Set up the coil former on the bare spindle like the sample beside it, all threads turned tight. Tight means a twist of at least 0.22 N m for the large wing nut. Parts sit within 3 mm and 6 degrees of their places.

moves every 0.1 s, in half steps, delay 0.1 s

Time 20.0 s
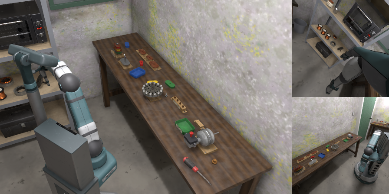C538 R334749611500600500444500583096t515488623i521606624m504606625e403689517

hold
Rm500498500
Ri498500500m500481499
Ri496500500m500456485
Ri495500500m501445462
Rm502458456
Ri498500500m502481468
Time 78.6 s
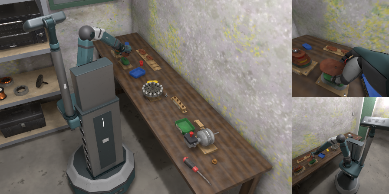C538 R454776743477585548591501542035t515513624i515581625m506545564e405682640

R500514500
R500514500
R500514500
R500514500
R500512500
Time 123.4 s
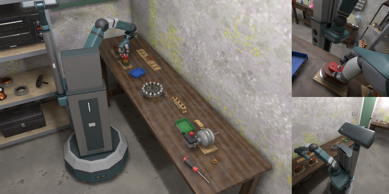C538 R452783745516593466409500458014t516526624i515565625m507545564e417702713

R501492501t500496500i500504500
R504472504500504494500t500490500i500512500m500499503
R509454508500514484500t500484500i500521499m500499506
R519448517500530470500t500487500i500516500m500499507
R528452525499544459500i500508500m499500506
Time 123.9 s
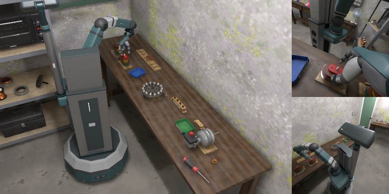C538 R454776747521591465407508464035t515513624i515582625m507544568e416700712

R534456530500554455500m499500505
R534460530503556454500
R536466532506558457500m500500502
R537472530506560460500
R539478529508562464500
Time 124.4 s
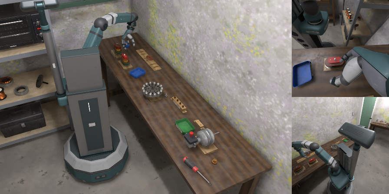C538 R464765754534580452412545512042t516508624i515586626m506544574e416699711

R539482529509564465500
R540486527512564468500
R540490527514566469500
R541494526517566472500
R541496526517566475500
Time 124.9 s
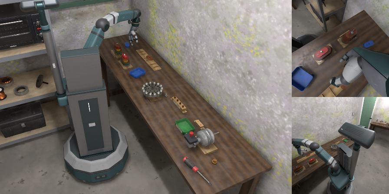C538 R474761761525577441451563560042t516508624i515586626m506544574e419700710

R541496523520566478500
R542498521521566479500
R541498520524566481500
R542498521526566483500
R542498519526566486500
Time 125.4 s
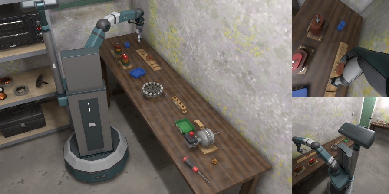C538 R484760767504585447508553585042t516508624i515586626m506544574e421700708

R541500517529564488500
R542504516532564488500
R542506516535564491500
R542508516536562492500
R541512514538562493500
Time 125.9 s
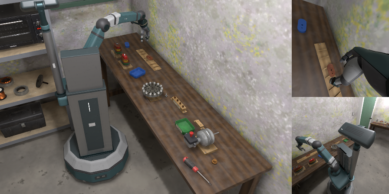C538 R495761773489596475561527574041t516508624i515585626m506544574e421697704

R539516513541560496500
R540522512542558497500
R542528513547556499500
R540530512548554500500
R539530510550552501500
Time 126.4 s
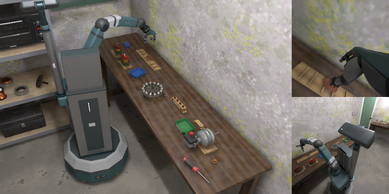C538 R506767779489597520593503537041t516508624i515585626m506544574e420695700

R536530511546544503500
R522520506528526501500
R508508499511510499500
hold
R500500500500500500500
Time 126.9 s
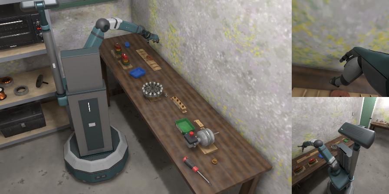C538 R512771782497588547599498512041t516508624i515585626m506544574e421696699

hold
B494500503
B484500508
B471500515
B460499521
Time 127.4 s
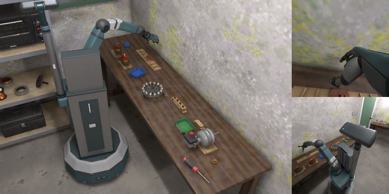C538 R511771780496588547599498513041t516508624i515585626m506544574e421696697

B450499526
B443498529
B437498532
R499500501 B434498534
B433498533
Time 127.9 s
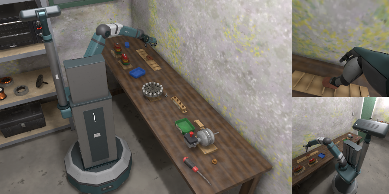C538 R506771765491588546597498524041t516508624i515585626m506544574e425696675

B434498534
B437498533
B442498529
R500500500 B450499525
B459499520
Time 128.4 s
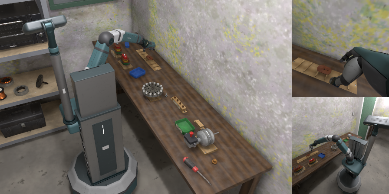C538 R502771747485588545594498535041t516508624i515585626m506544574e433696647

B470499516
B481500510
hold
hold
R500500500
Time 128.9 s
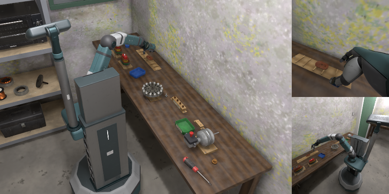C538 R502771740484588544592498539041t516508624i515585626m506544574e437696636

hold
hold
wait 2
R500500500
hold
hold
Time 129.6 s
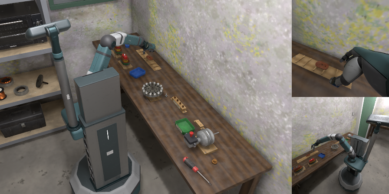C538 R502771740484588544592498539041t516508624i515585626m506544574e437696636

R504518522
R508538545501498501500
R511554563
R510556567503498503500
R509558572
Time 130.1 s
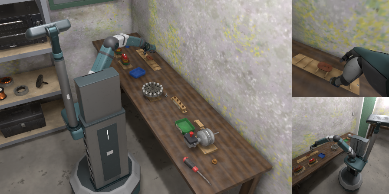C538 R504779750482588544592499540041t516508624i515585626m506544574e441702643

R507558573501498501500
R505552563501498501500
R506542551
R504536535501500501500
R501532523
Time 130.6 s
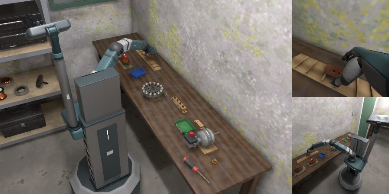C538 R505793766479587545591500542041t516508624i515585626m506544574e446719656

R499518510
hold
R500498500501500499500
hold
hold
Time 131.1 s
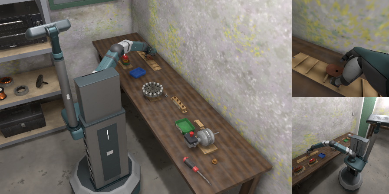C538 R505796768479587545591500542041t516508624i515585626m506544574e447723659

R501510499t500506500i500496500
R501520499
R500522500i500496500
R500516500t500504500i500495500
R500508500i500495500
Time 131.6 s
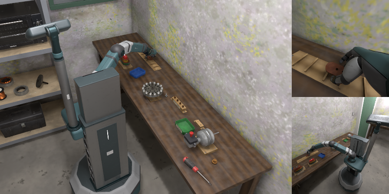C538 R505800768479587545591500542034t516514624i515581626m506544574e448724659

Rt500503500i500495500
Rt500503500i500495500
Rt500504500i500495500
Rt500504500i500494500
Rt500504500i500494500
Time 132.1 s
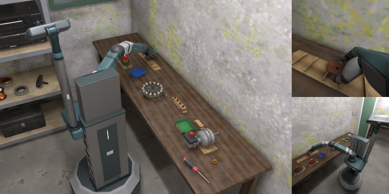C538 R505800768479587545591500542026t516518624i515574626m506544574e448725660

Rt500501500i500497499
Rt500507499i501493498m500500498
Rt500513498i501488497m500500497
Rt500515497i501487497m500500497
R499498499t501515497i501486497m500500497
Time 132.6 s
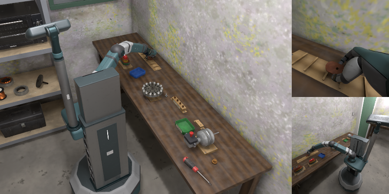C538 R506800768479587545591500542023t515519624i515571625m506544572e448725660

R499482499m500500497
R498464496m500500497
R491458471m500500497
R482462442500502500500
R477464421500502500500m500500497
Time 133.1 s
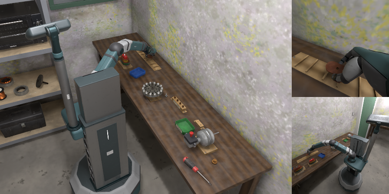C538 R504794764480587545591500541023t515520624i515571625m506544568e446720657

R473466412499502499500
R469468408497502500500m500500497
R467468407497504500500
R467468407
R466468409497502500500m500501499
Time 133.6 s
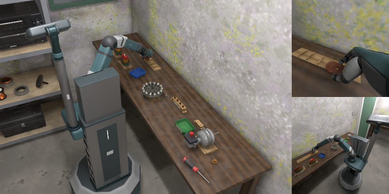C538 R497785741482587546592499539023t515520624i515571625m506544564e439699641

R463468409497504500500
R463468409
R465468410499504499500
R463470414
R466472424497502500500
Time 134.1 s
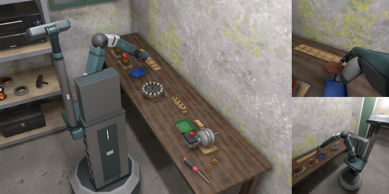C538 R487776717484587546593498536023t515520624i515571625m506545563e427686622

R472478438497502500500
R484488464
hold
hold
hold
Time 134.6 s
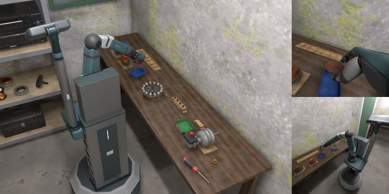C538 R483773706485588545594498535023t515520624i515571625m506545563e419682610

B501500500
B509500503
B524500507
B540500511
B550500514
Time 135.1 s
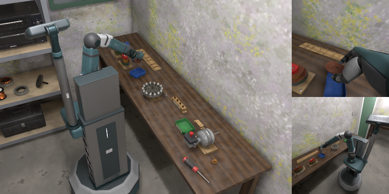C538 R477773712484588545593499536023t515520624i515571625m506545563e417682614

B553501516
B549501515
B540500511
B525500506
R503498497
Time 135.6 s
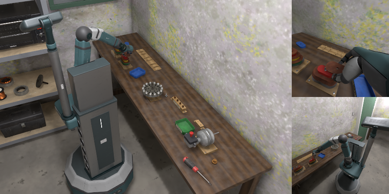C538 R458773737482588544591498541023t515520624i515571625m506545563e401682635

hold
hold
hold
hold
hold
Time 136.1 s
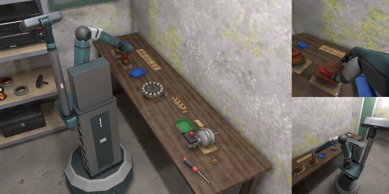C538 R457773737482588544591498541023t515520624i515571625m506545563e400682637

R494502516501500501500
R485504532502498504500
R484504534502498504500
R487504526503498503500
R491508516
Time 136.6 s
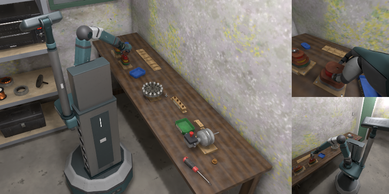C538 R454773743479587545591500542023t515520624i515571625m506545563e401682640

R495514509501500501500
hold
hold
hold
R500504500
R500508500
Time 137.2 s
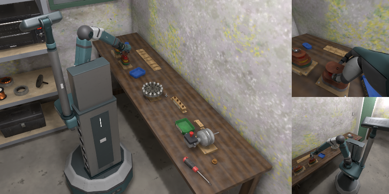C538 R453775744478586545591500542023t515520624i515571625m506545563e402683642

R500510500
R500512500
R500514500
R500516500
R500516500
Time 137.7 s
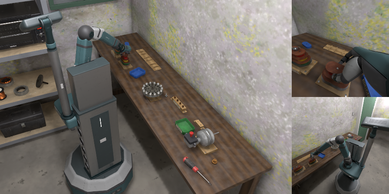C538 R453778744478586545591500542023t515520624i515571625m506545563e403684644

R500514500
R500508500
Rt500514497
hold
hold
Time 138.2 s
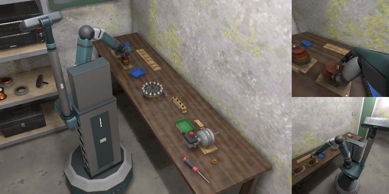C538 R453781744478586545591500542023t515520624i515571625m506545563e404684645

Rt500511498i502489498
R500498500t500504500i500496500
R500496500t500499500i500501500
R499492501t501497500i500503500
R498476509500498500500t500495500i500505500
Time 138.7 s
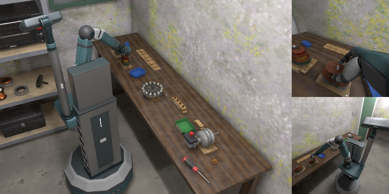C538 R453781744478586545591500542025t515519624i515572626m506545563e404684645

R491460522499496499500t500483500i500518500m500499505
R479458551499488499500t500477501i500527500m500498507
R465466582497482497500t500479500m500498508
R454474598496478496500m500500506
R448476601496478496500m500501504
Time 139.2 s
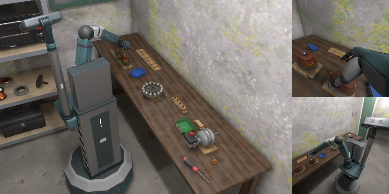C538 R449772754476587542587500549060t515496625i515600626m506543570e403685647

R442480599497478497500
R438488597497480497500
R432496595497480497500m500500501
R429504592498478496500
R425510588498478496500
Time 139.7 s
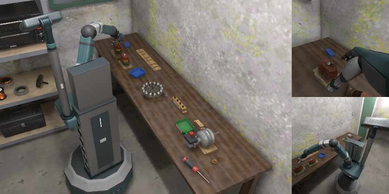C538 R434768780471590533576500565065t515492624i515600626m506544574e404691663

R424514583498480496500
R431512572500484497500
R444510557500486497500
R465506533
hold
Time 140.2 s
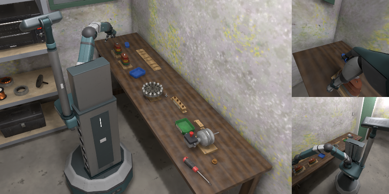C538 R417771800469592526563499577065t515492624i515600626m506543574e401701678

hold
hold
hold
B497500499
B491500497
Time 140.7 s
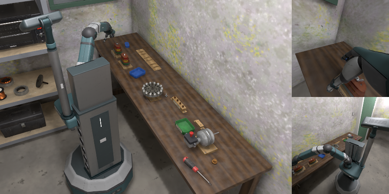C538 R415772801469591526562499578065t515492624i515600626m506543574e400702679

B483500495
B476500493
B469500492
B463500490
B457501488
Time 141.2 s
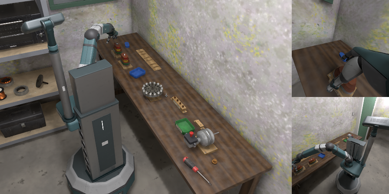C538 R424772793469591526564499577065t515492624i515600626m506543574e407702671

B452501487
B447501488
B442501488
B438501485
B434501484
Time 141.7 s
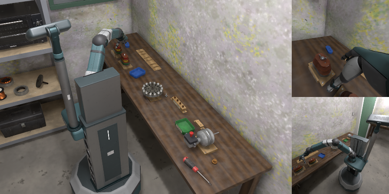C538 R447772769471591528567499574065t515492624i515600626m506543574e424702648

B431501483
B428501483
B427501482
B426501482
B425501481
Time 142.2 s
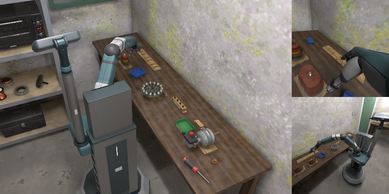C538 R477772735472591530572499570065t515492624i515600626m506543574e447702616

B425501482
B426502481
B429501482
B430501484
B433501485
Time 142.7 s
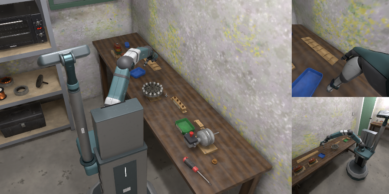C538 R507772696474591532576499564065t515492624i515600626m506543574e468702579

B436501484
B440501486
B445501487
B450501488
B455501489
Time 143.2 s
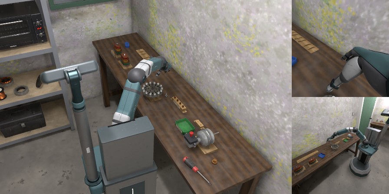C538 R529771662476591533580499560065t515492624i515600626m506543574e485702548

B461501491
B468501493
B474500495
R499500501 B481500497
B488500497
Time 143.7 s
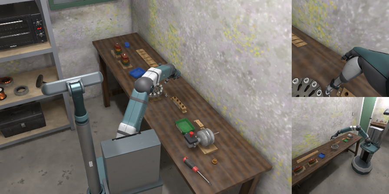C538 R542771642477591534582499557065t515492624i515600626m506543574e493702528

hold
hold
hold
hold
hold
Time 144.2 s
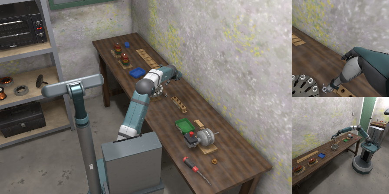C538 R543772639477591534582499557065t515492624i515600626m506543574e494702526

hold
R479516487493490496500
R460534473487480491500
R450542466484474488500
R451544465481474488500
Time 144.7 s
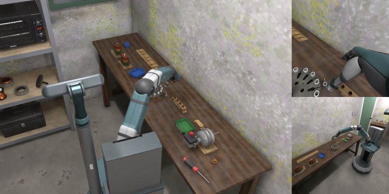C538 R539775636478594528578499563065t515492624i515600626m506543574e493701525

R450544463481472488500
R450544463482472490500
R452542463482474490500
R458540466484474491500
R469538478490482494500
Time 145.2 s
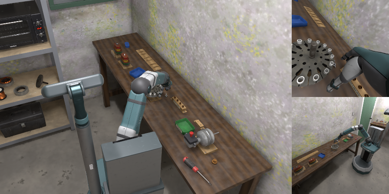C538 R527787625484598508560503580065t515492624i515600626m506543574e489698522

R481534488494490498500
R493522493
R499508499
R500500500500500500500
hold
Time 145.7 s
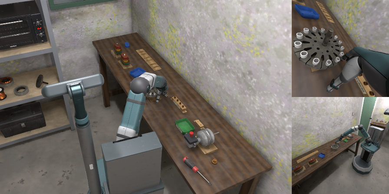C538 R523794621487599501553506585065t515492624i515600626m506543574e488698523

R500502500
R501518501
R502534504
R503532503
R503522500
R510510498500502500500
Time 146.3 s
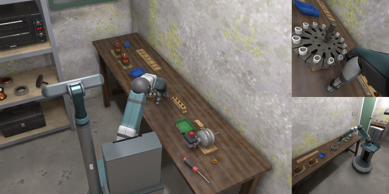C538 R523799622487599501553506585065t515492624i515600626m506543574e489700525

R515504498
R515500498500502500500
R513498501500502500500
R511498502500502500500
R511500502
